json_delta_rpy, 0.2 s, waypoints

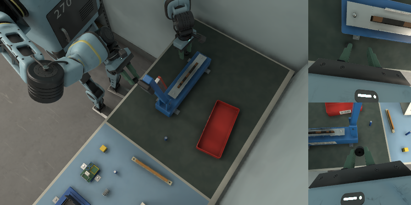R 428 -97 176, 69 -12 -71, 2 -98 18, 26. L 520 195 67, 13 -2 -99, -15 -99 0, 45. Base. Camera 778 -431 1055, -23 30 -92, 84 53 -4

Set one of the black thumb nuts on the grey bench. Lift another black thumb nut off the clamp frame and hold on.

{"right": {"position": {"x": -0.1, "y": 0.1, "z": 0.2}, "grip": 0.00}, "left": {"position": {"x": 5.6, "y": -19.2, "z": 12.8}, "rotation": {"roll": -0.6, "pitch": -3.4, "yaw": -8.0}}}
